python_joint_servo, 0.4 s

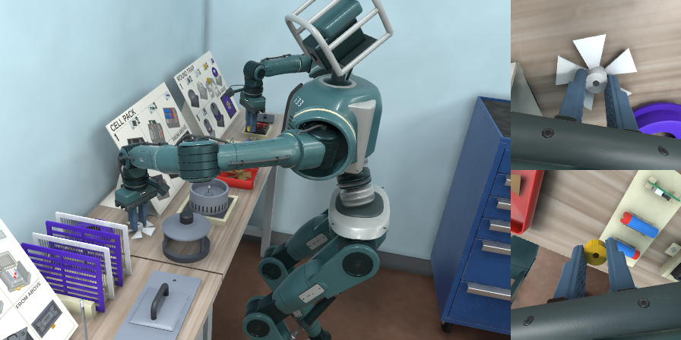R joints 94 80 -92 134 92 -91 -165, 316 -297 119, 0 0 -100, 63 -77 0, 22. L joints 97 44 -117 88 97 -69 18, 506 263 23, -1 0 -100, 39 92 0, 21. Torso joints 323. Base. Camera 13 1313 807, 15 -87 -47, -98 -20 7
right.servo_j([1.633, 1.389, -1.600, 2.341, 1.601, -1.583, -2.874])
right.gripper.move(0.022)
left.servo_j([1.697, 0.771, -2.037, 1.531, 1.690, -1.205, 0.317])
left.gripper.move(0.021)
torso.move(0.323)
base.move(0.000, 0.000, 0.000)

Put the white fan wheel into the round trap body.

right.servo_j([1.682, 1.204, -1.652, 2.371, 1.615, -1.556, -2.662])
right.gripper.move(0.000)
left.servo_j([1.797, 0.801, -1.999, 1.612, 1.727, -1.309, 0.447])
left.gripper.move(0.000)
torso.move(0.322)
